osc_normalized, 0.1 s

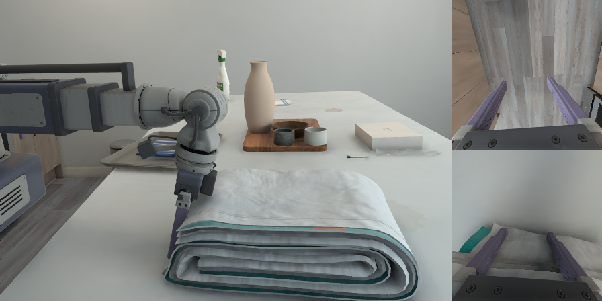R -62 -592 29, 3 25 -97, 100 -3 3, 80. L 792 171 20, 0 0 -100, 0 100 0, 80. Camera -728 -713 377, 96 5 -28, 4 -100 -4

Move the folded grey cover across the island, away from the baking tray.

[0.031, -0.089, -0.006, -0.005, 0.006, 0.011, -0.99, 0.000, 0.000, 0.000, 0.000, 0.000, 0.000, -1.00]
